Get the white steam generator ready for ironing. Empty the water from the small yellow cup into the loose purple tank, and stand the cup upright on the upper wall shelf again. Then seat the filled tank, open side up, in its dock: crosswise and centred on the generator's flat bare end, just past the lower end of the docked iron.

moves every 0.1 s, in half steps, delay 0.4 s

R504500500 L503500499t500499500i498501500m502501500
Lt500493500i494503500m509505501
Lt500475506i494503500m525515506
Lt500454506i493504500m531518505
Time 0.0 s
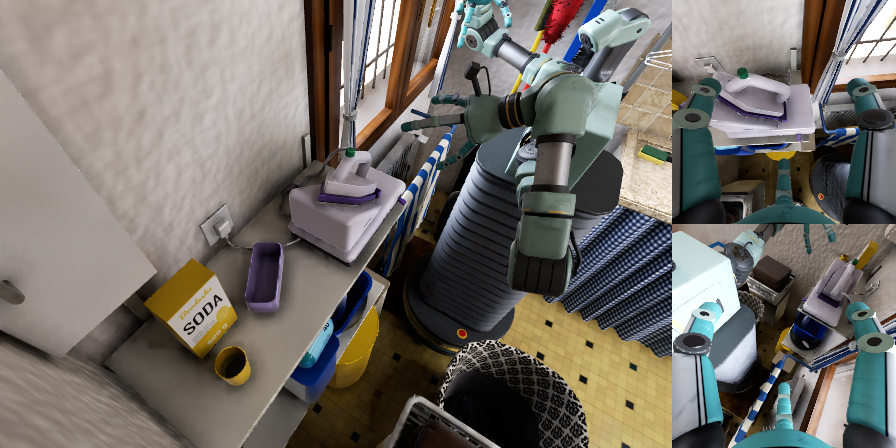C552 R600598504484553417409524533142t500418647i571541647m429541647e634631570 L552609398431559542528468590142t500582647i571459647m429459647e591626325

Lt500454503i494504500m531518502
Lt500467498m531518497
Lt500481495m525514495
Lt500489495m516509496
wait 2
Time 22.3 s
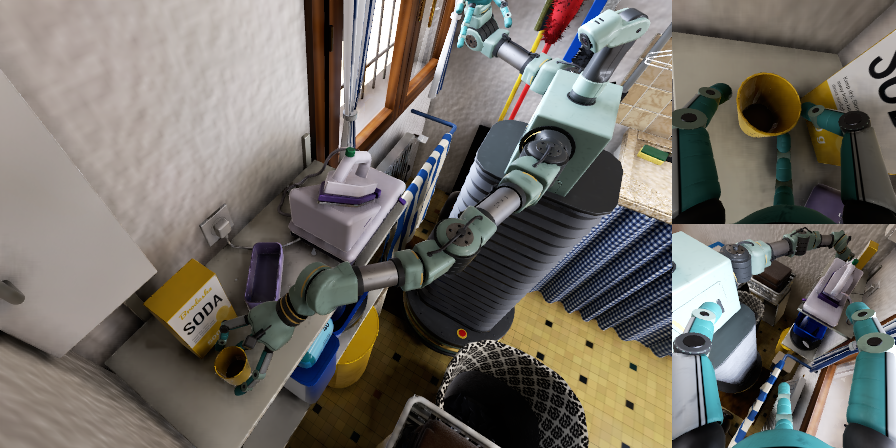C552 R600598503484553417409524533142t500418647i571541647m429541647e633631570 L453671303426560470433431527069t500529647i562464647m477486646e563640344

L543454603538500469500
L541466613545500463500
L538476614548500462500
L536486609548500462500
L534492599548498462500
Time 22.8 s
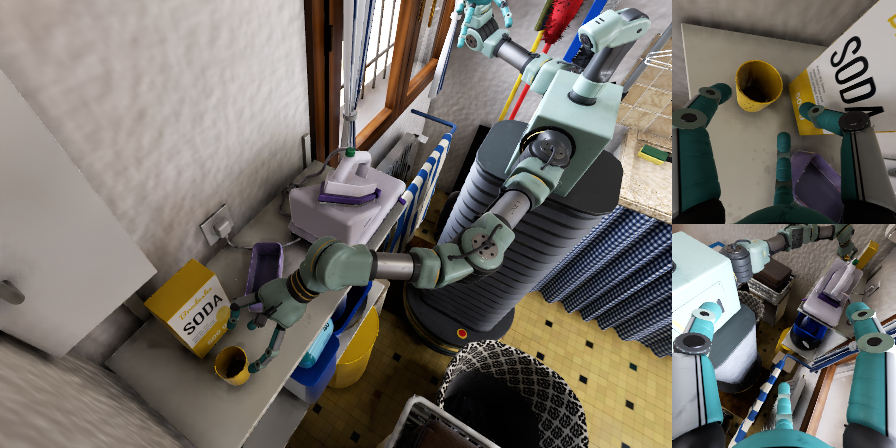C552 R600598503484553417409524533142t500418647i571541647m429541647e634631570 L461661314432569477427434519069t500529647i562464647m477486646e568636339

L529500586542498466500
L524504568535500472500
L518506548524500480500
L513504530517500486500
L509502515510500493500
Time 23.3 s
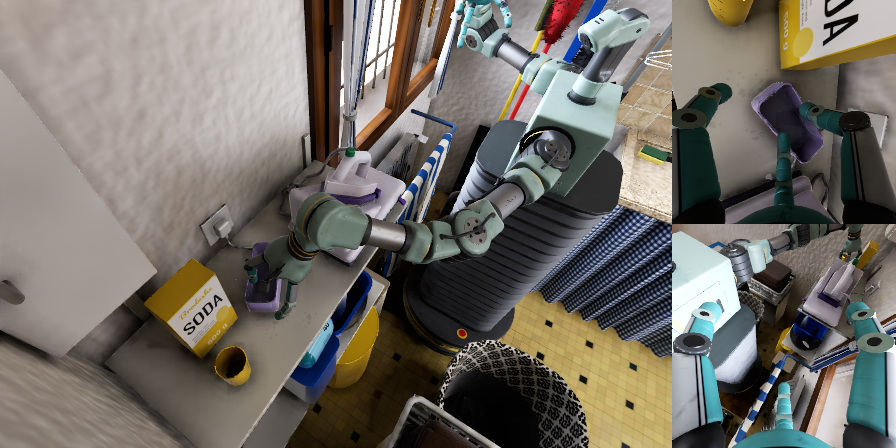C552 R600598503484553417409524533142t500418647i571541647m429541647e633631570 L469658338454589505411454498069t500529647i562464647m477486646e560630348

hold
hold
hold
Lt500492500i494504500m489494500
Li483510502
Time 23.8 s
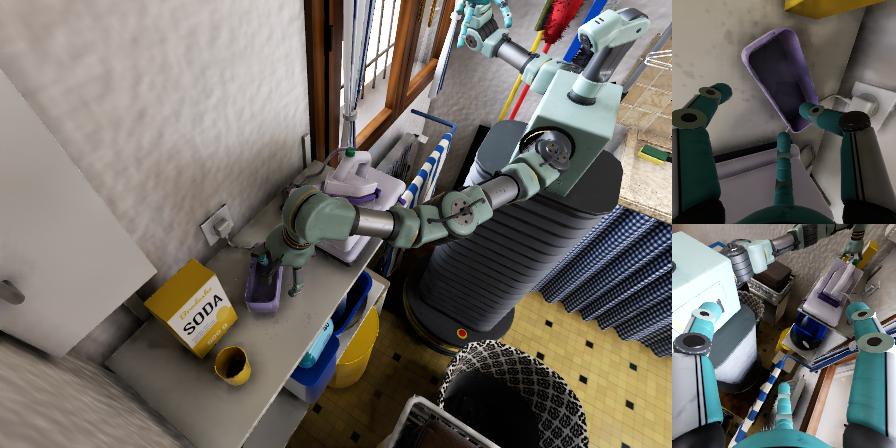C552 R600598503484553417409524533142t500418647i571541647m429541647e633631570 L472659347465592519406466492069t500529647i562464647m477486646e557627353

Lt500494500i483510502
Li483510501
Li487507499
Li490505498
Li494504498
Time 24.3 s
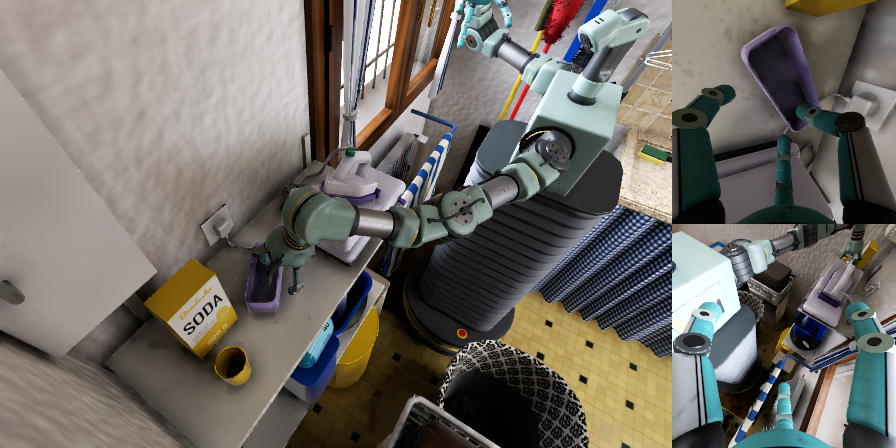C552 R600598503484553417409524533142t500418647i571541647m429541647e633631570 L472659347465592519406466492063t500522647i552470648m468482647e557627353

Li497502499
hold
hold
L501506503
L501514503
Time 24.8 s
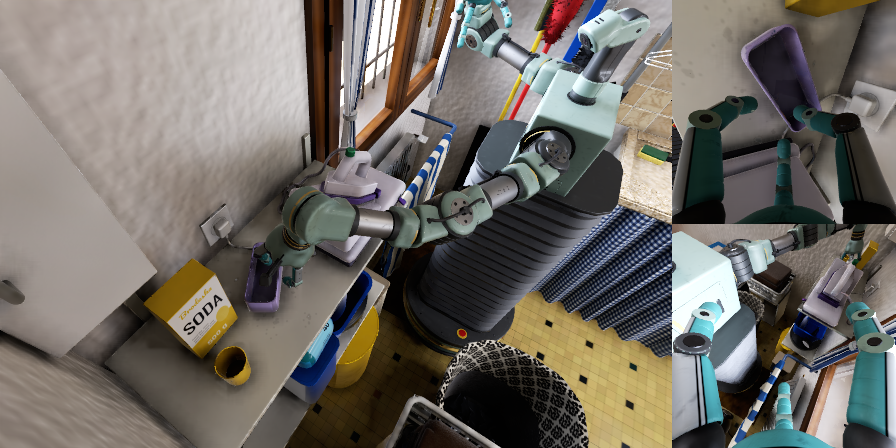C552 R600598503484553417409524533142t500418647i571541647m429541647e633631570 L472659347465592519406466492051t500521647i535480647m466480646e557627353

L501526503
L501534503
L501540503
L499542502
L501542503
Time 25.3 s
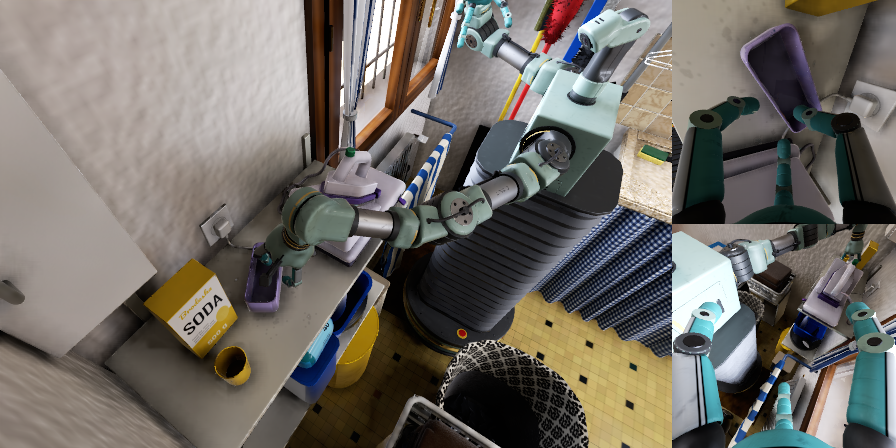C552 R600598503484553417409524533142t500418647i571541647m429541647e633631570 L472660347465592519406466492051t500521647i535480647m466480646e557628353

L501540503
L502532501
L502524501
hold
hold
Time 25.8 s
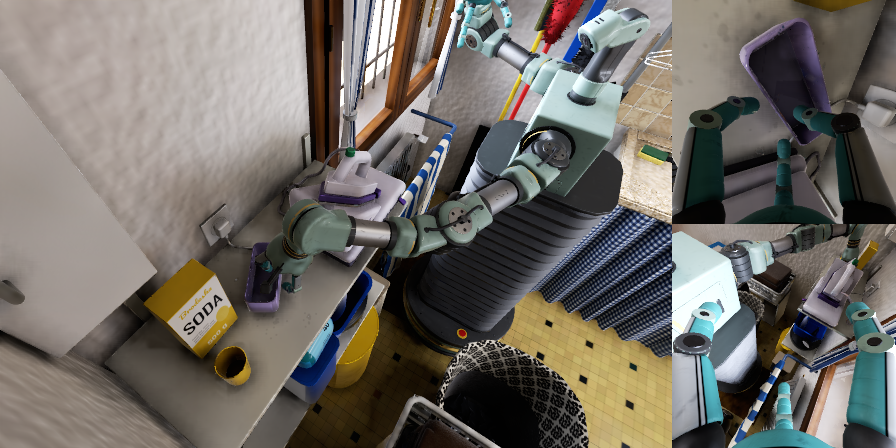C552 R600598503484553417409524533142t500418647i571541647m429541647e633631570 L471670347465592519406466492051t500521647i535480647m466480646e558633350

L504500502
hold
hold
Lt500493501i492505500m507504500
Lt500492501i495503502m505503502
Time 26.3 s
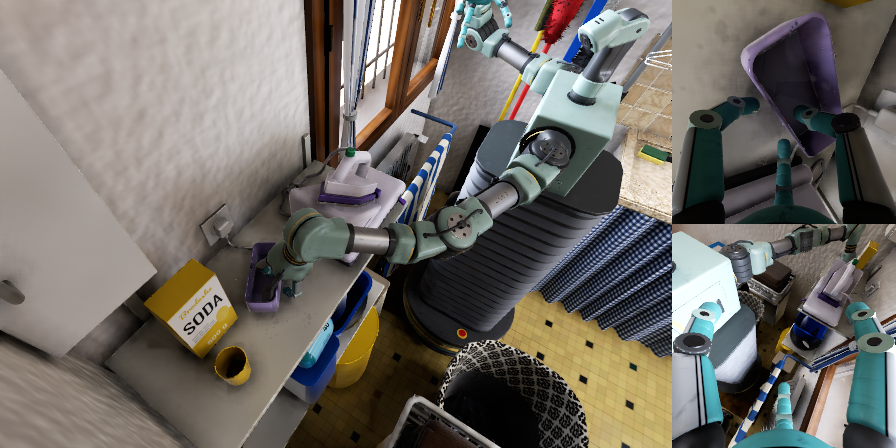C552 R600598503484553417409524533142t500418647i571541647m429541647e633631570 L471673347465592519406466492051t500521647i535480647m466480646e558635350

Lt500491500i495503502m505503502
Lt500488497i495503502m505503502
Lm505503501
Li495503501m505503501
Lt500495498i494503501m505503501
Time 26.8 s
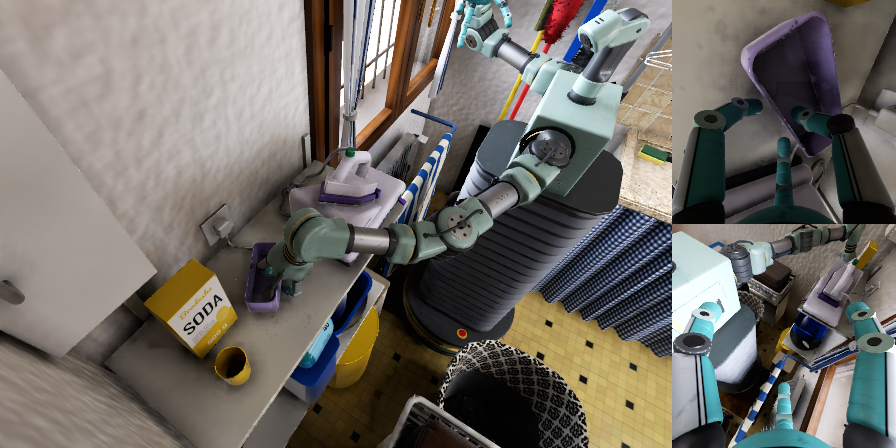C552 R600598503484553417409524533142t500418647i571541647m429541647e633631570 L471673347465592519406466492039t500514648i530483648m470483648e558635350

Lt500495498i493504500m506503501
Li493504500m505503501
Li493505499m505504500
Lt500496498i494506499m506506499
Li496505499
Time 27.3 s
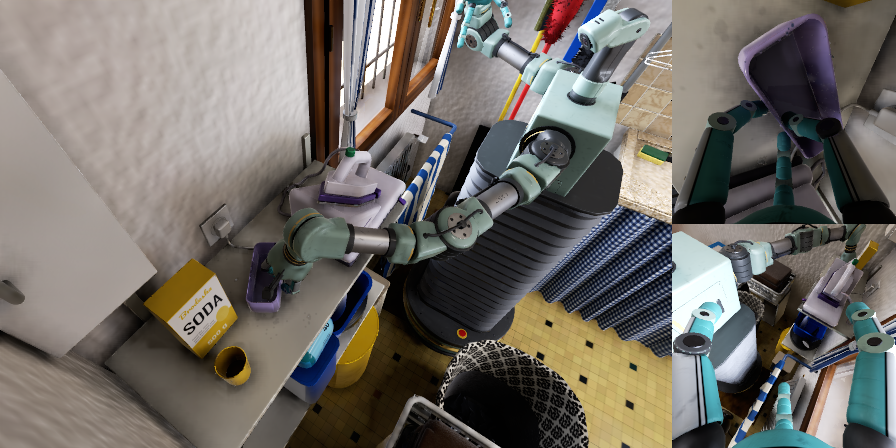C552 R600598503484553417409524533142t500418647i571541647m429541647e633631570 L471673347465592519406466492025t500505645i524486650m476486650e558635350

Li498504499m503505499
Lt500496497i500504500m500504500
L504494502
L504488502
L504478502
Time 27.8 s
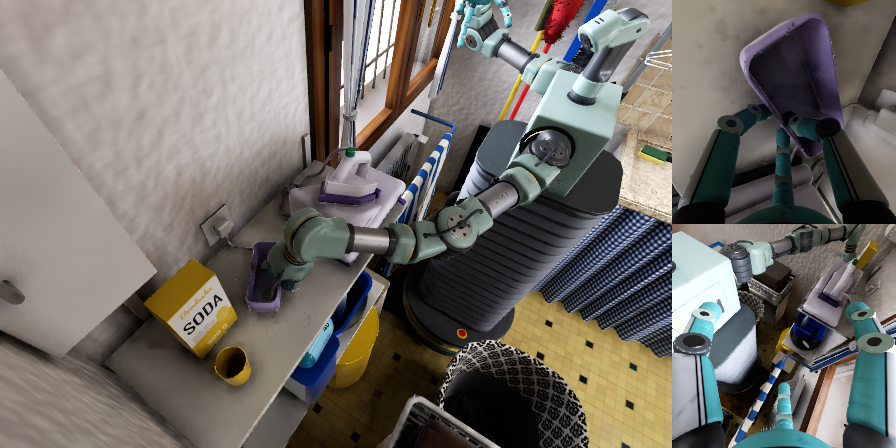C552 R600598503484553417409524533142t500418647i571541647m429541647e633631570 L471673347466592519406467492018t500505646i519488651m481488651e558635350

L505466502
L505456502
L505446504
L505448504
L505454504
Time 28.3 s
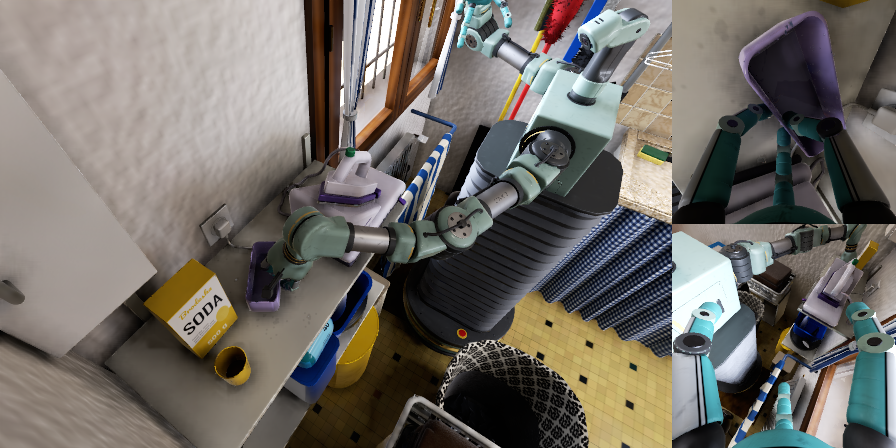C552 R600598503484553417409524533142t500418647i571541647m429541647e633631570 L471670347466592519406467492019t500506645i519488651m480488651e558634350

L505466502
L506476501
hold
L504494502
hold
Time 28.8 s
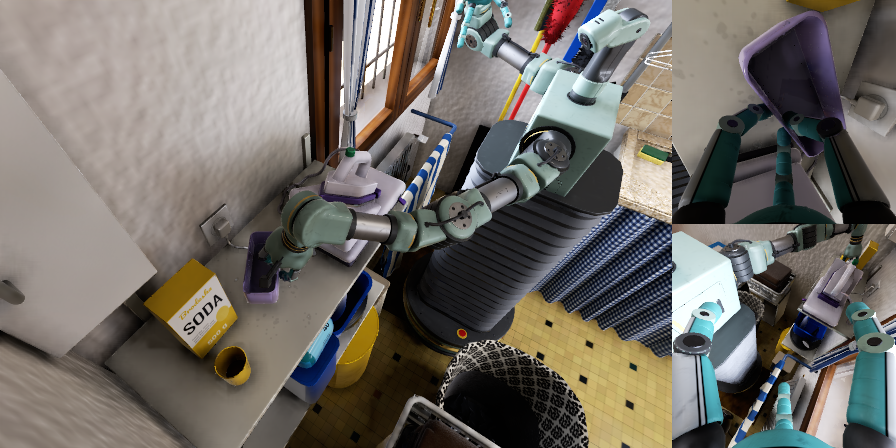C552 R600598503484553417409524533142t500418647i571541647m429541647e633631570 L471661348466592519406467492019t500506645i519488651m480489651e556628353

hold
hold
L505492502
L507486503
L508476506
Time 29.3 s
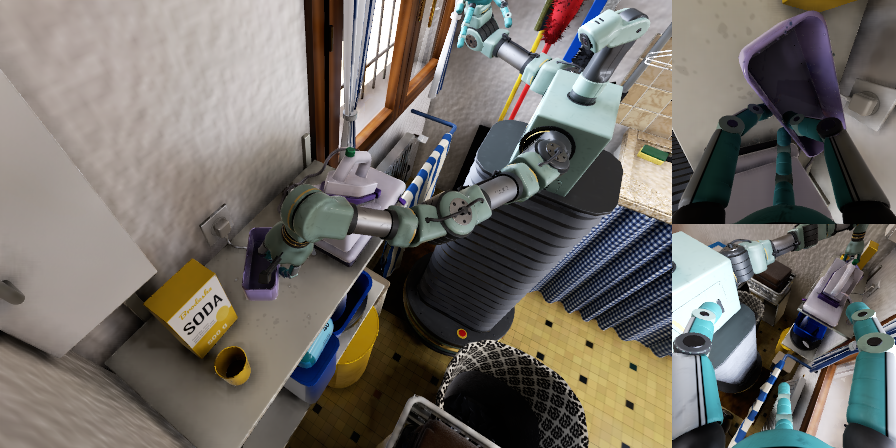C552 R600598503484553417409524533142t500418647i571541647m429541647e633631570 L471659348466592519406467492019t500506645i519488651m480489651e556627354

L509466509
L511452514500498500500
L515442516
L517426521500496500500
L521414522499496502500
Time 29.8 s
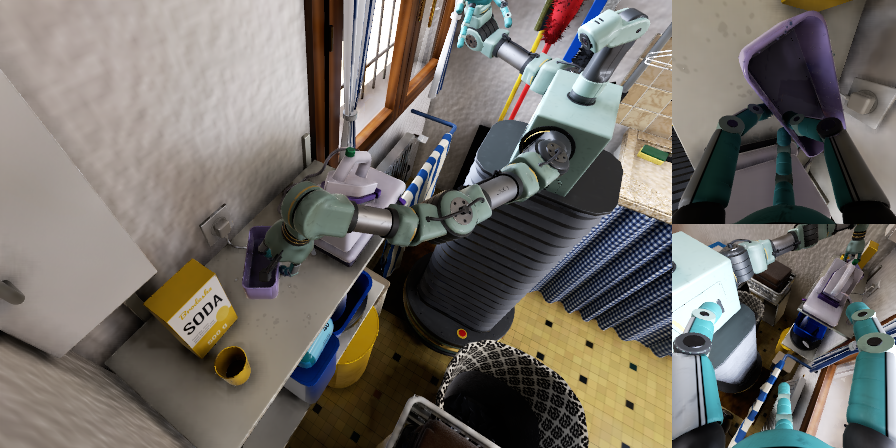C552 R600598503484553417409524533142t500418647i571541647m429541647e633631570 L472657349466592519406467491019t500506645i519488651m480489651e556626354

L523400528499496502500
L525390531500494500500e503424532
L529380537500494500500e506410540
L534376542500494500500e513404543
L543378550500494500500e523416532
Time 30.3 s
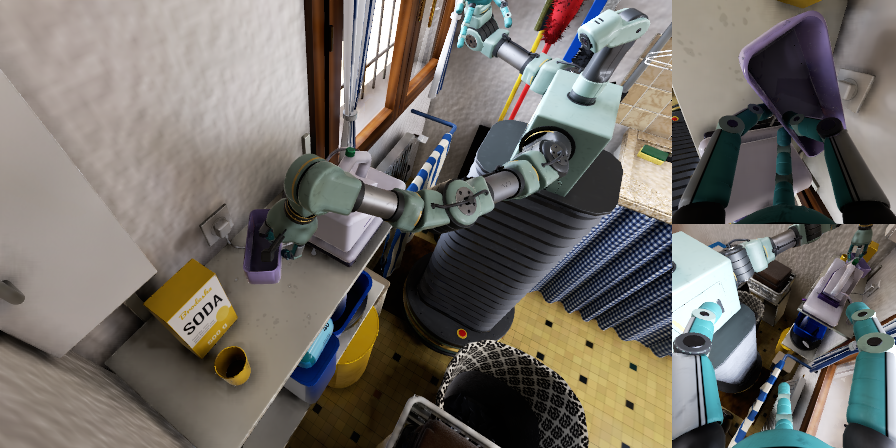C552 R600598503484553417409524533142t500418647i571541647m429541647e633631570 L474642353465592518406467489019t500506645i519488651m480489651e557618356

L552386559500492500500e528432515
L564402573500492500500e533456491
L571420585500494500500e534470478
L578440595500494500500e533482471
L584458600e528490471
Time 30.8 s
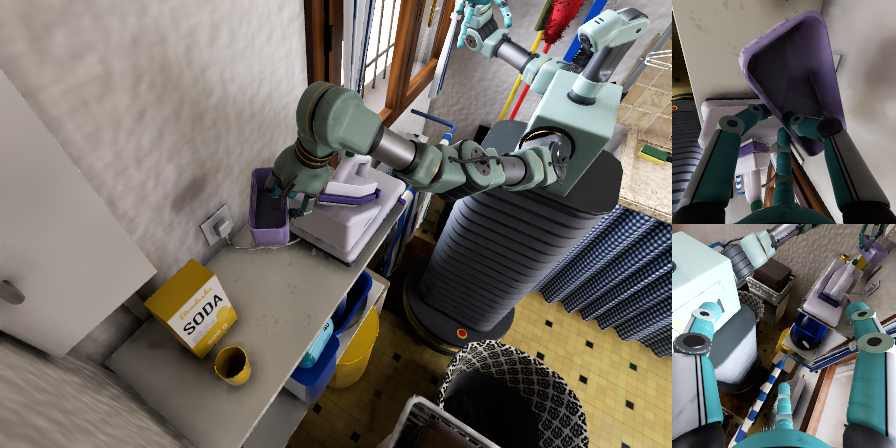C552 R600598504484553417409524533142t500418647i571541647m429541647e633630570 L482614363464592517407467485019t500506645i519488651m480489651e560600363

L589476604500496500500
L590488607500496500500
L590494607500496500500
L590496607500496500500
L590498607503496499500
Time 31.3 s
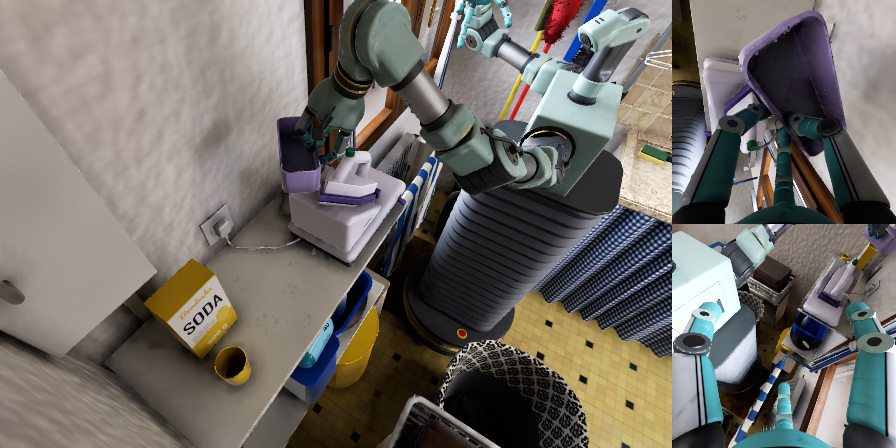C552 R600598503484553417409524533142t500418647i571541647m429541647e633631570 L498602383464592515408467481019t500506645i519488651m480489651e567596357

L589498609503496499500e495484520
L589500609503496499500
L590506607500494500500
L586518605500490500500e485478544
L581534603501484498500e478484549
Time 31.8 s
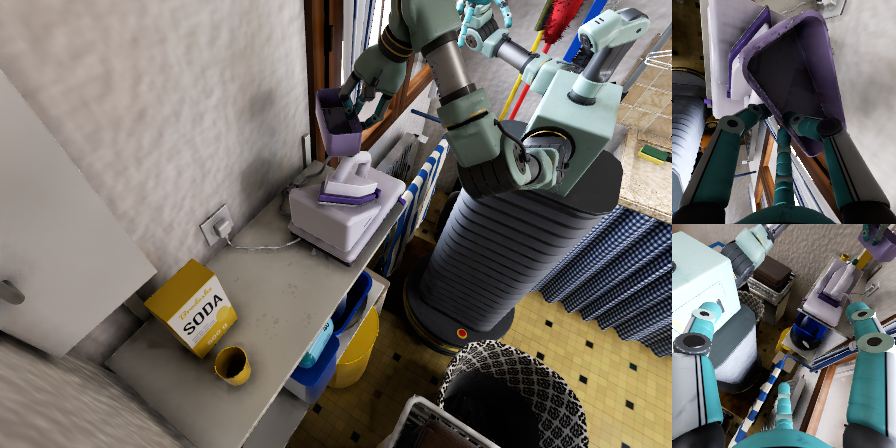C552 R600598504484553417409524533142t500418647i571541647m429541647e633631570 L515601404463592513409466477019t500506645i519488651m480489651e568595357

L570558598501474498500e472492551
L559582588501466498500e461506557
L543602574503460499500e455522556
L532612561503456499500
L520616544503454499500e456536548
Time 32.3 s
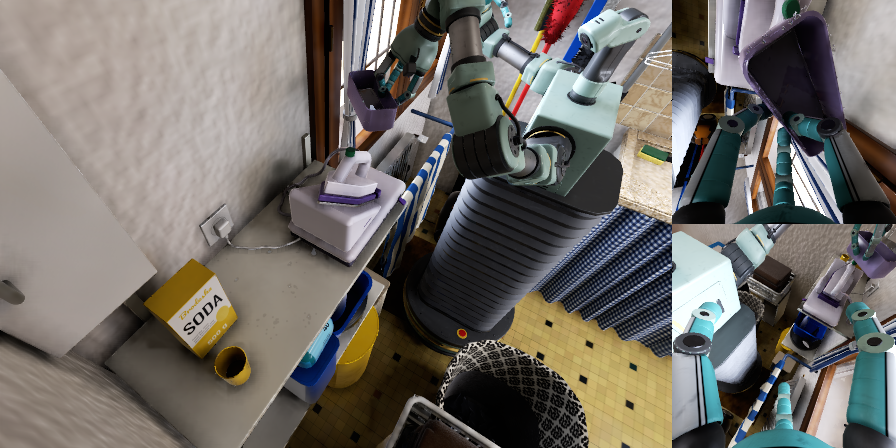C552 R600598504484553417409524533142t500418647i571541647m429541647e633630570 L535606429462592509411467468019t500506645i519488651m480489651e564591366

L511614529501454498500e459540541
L501606513501454498500e463544529
L492596499501454498500e467546520
L484582486503458499500e476544504
L482568477502464501500e487534494
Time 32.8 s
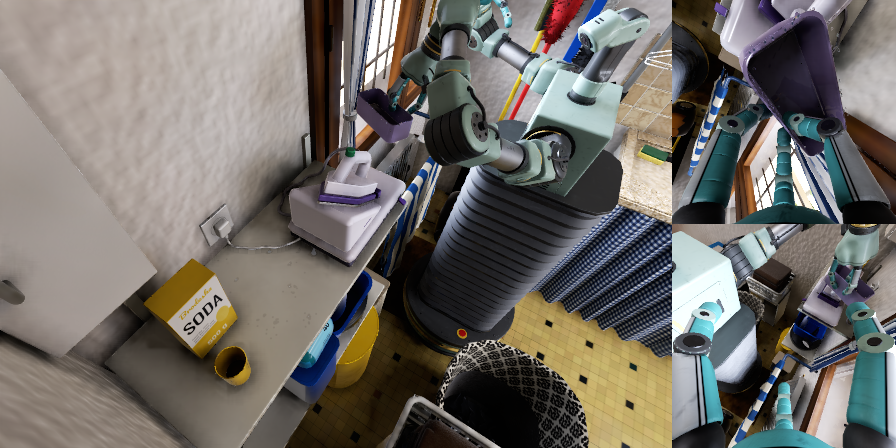C552 R600598504484553417409524533142t500418647i571541647m429541647e633631570 L540627441461592499424467444019t500506645i519488651m480489651e555597377

L485552476500470500500e494520489
L487538476500476500500e499512488
R504500500 L490524482500484500500
L492516488500490500500
hold
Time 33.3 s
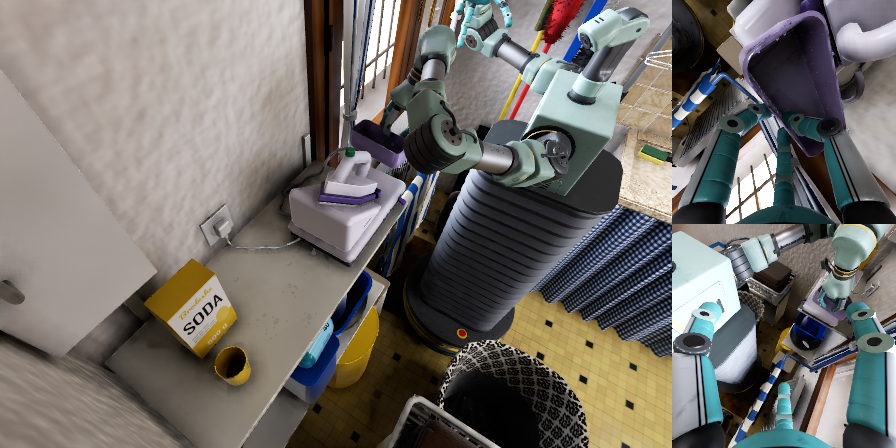C552 R600598504484553417409524533142t500418647i571541647m429541647e633631570 L538646440464593488445468423019t500506645i519488651m480489651e550605379

hold
hold
hold
L502504496
L501508494
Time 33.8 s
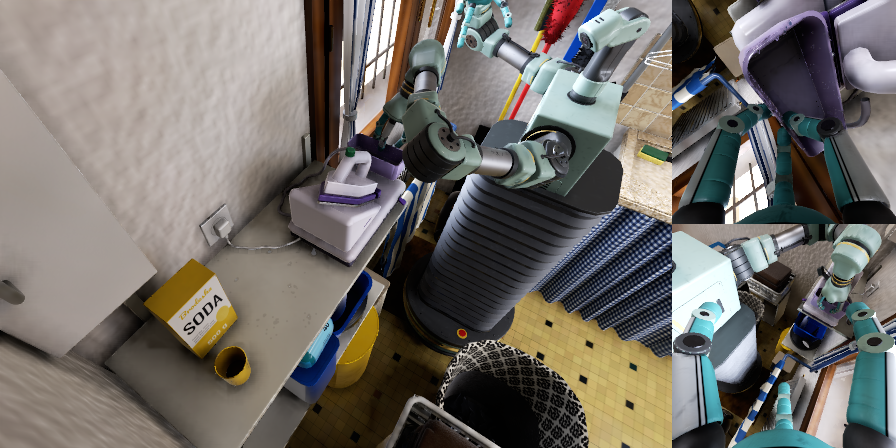C552 R600598504484553417409524533142t500418647i571541647m429541647e634631570 L535651437466593484453469418019t500506645i519488651m480489651e550607377

L497518488500498500500
L495526487
L495530487
L496528489
L499522493
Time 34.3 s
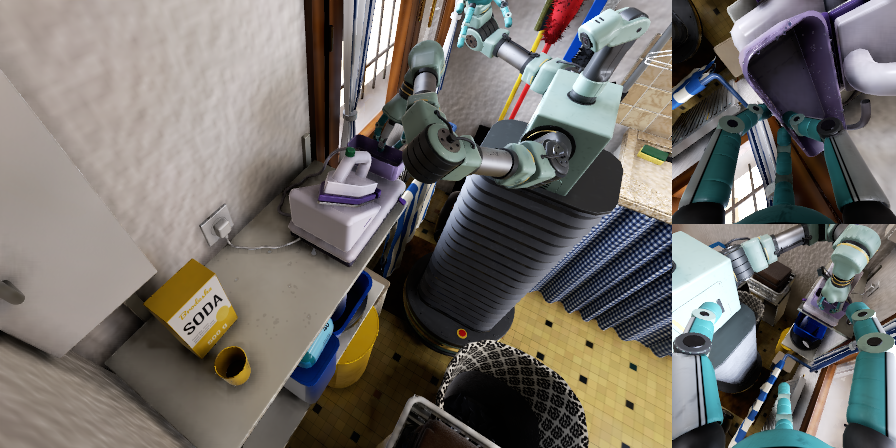C552 R600598504484553417409524533142t500418647i571541647m429541647e634631570 L535652436466593484453469418019t500506645i519488651m480489651e550608376

L500516496
L503510499498500499500
L503504499
hold
hold
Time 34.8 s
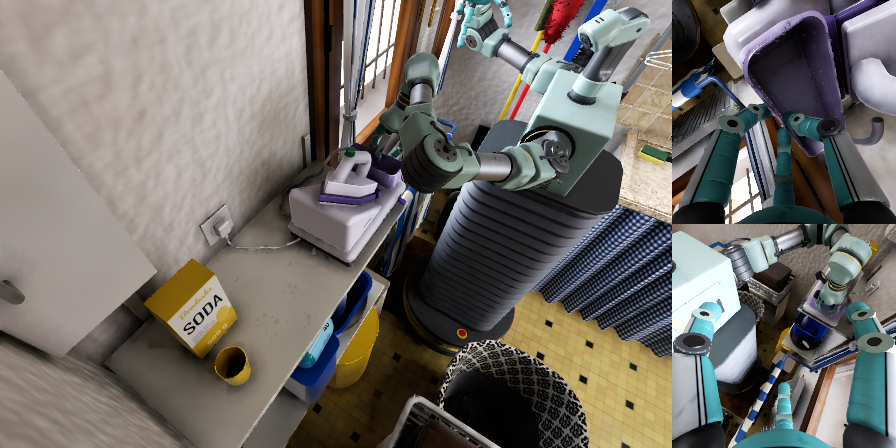C552 R600598504484553417409524533142t500418647i571541647m429541647e634631570 L534658434466593484453469417019t500506645i519488651m480489651e549612374

hold
hold
L501500498
hold
hold
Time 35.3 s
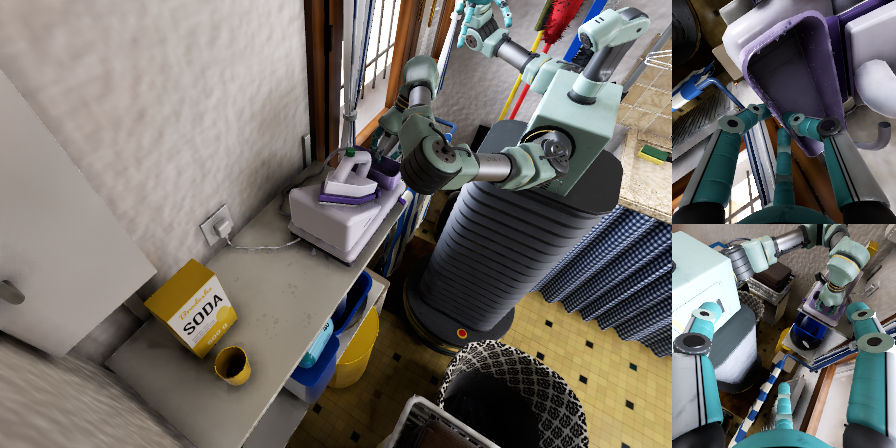C552 R600598504484553417409524533142t500418647i571541647m429541647e634631570 L534659433467593483453469417019t500506645i519488651m480489651e549612374

hold
Lt500507499i508496500m492496500
Li507496500m493496500
Lt500507499
L503502499t500508501i505497499m495497499
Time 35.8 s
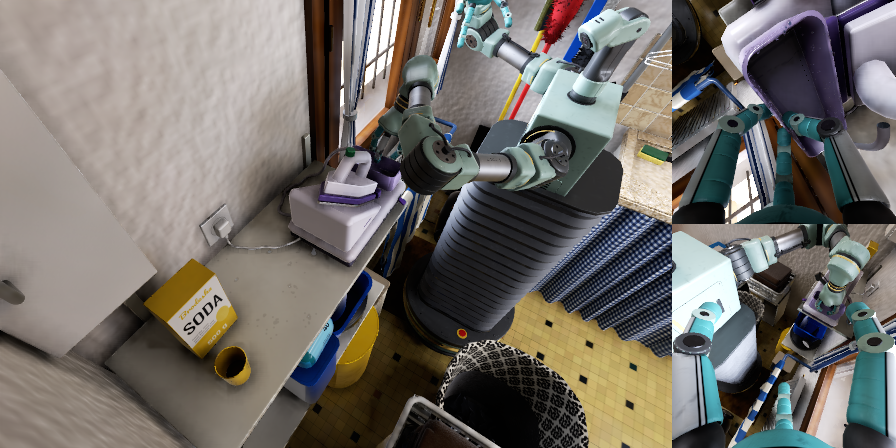C552 R600598504484553417409524533142t500418647i571541647m429541647e634631570 L533659433467593483453469417019t500506645i519488651m480489651e549612374

Lt500505502i505497499m495497499
Lt500502502i505498499m495497499
Li504498498m496498498
hold
Li501500498m500499498
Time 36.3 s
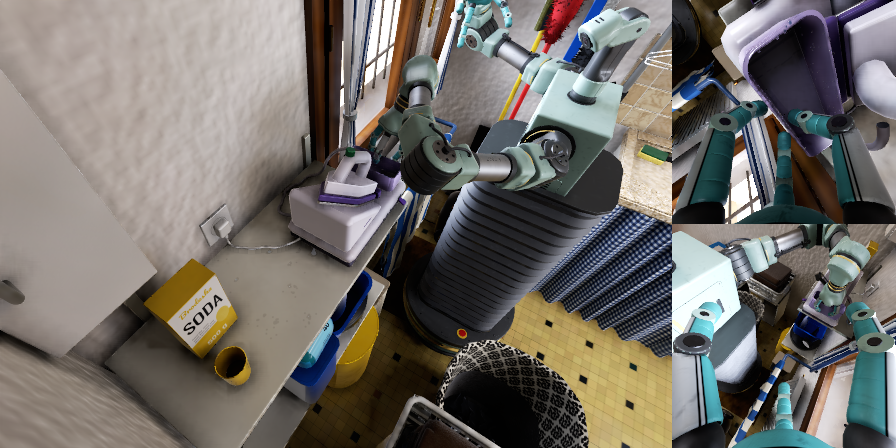C552 R600598504484553417409524533142t500418647i571541647m429541647e634631570 L533659433467593483453468417037t500516645i526484651m473485651e549612374

Li499501498m502500498
Lm502501498
hold
hold
L504494500t500517500
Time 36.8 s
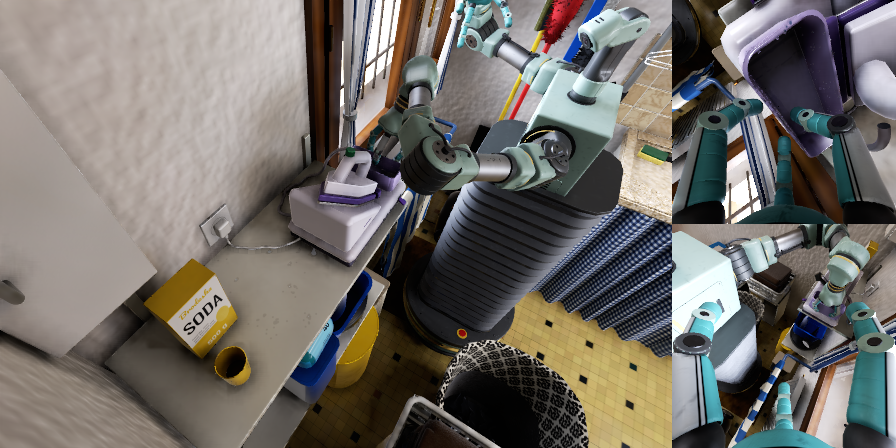C552 R600598504484553417409524533142t500418647i571541647m429541647e634631570 L533659433467593483453468417043t500517646i531482648m469482648e549612374

L504484500t500525500i507496500m493496500
L505470502t500525500i510495500m490494500
L505456502i509495500
L507440503
L508430506
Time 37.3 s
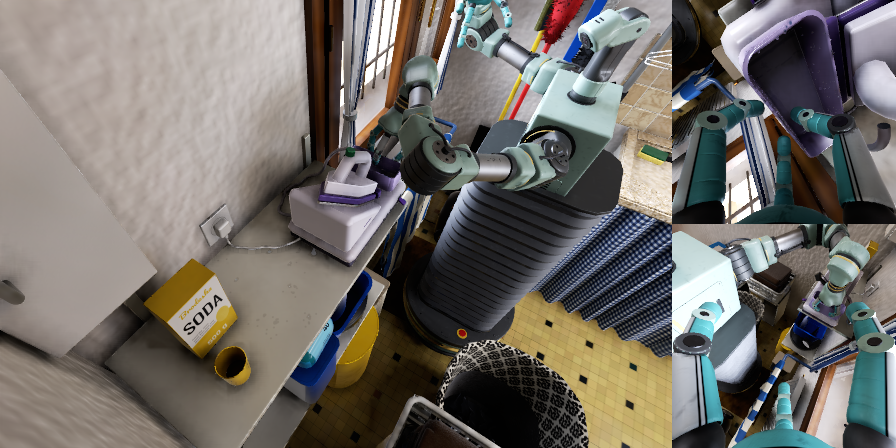C552 R600598504484553417409524533142t500418647i571541647m429541647e634631570 L533658433467593483453468417046t500525647i529483647m471483647e549612374

L508432506
L507440508
L504456506
L504470506
L503484503
